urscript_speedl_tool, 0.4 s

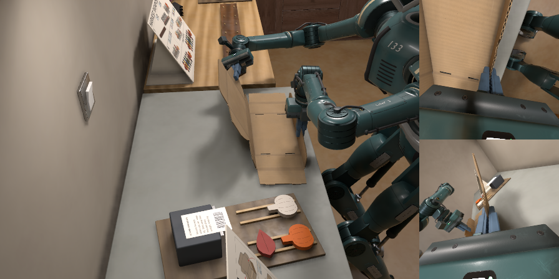R 47 778 1320, -14 8 -99, -88 45 16, 2. L 248 880 1128, -5 100 0, 100 5 0, 3. Base. Camera 927, -3 62 78, 100 5 0

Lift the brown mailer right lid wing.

speedl(in_tool([0.005, 0.109, 0.017, 0.05, -0.09, 0.57]), a=5) # right
rq_move(199) # right
speedl(in_tool([0.000, 0.000, 0.000, 0.00, 0.00, 0.00]), a=5) # left
rq_move(254) # left
set_base([0.000, 0.000, 0.000])
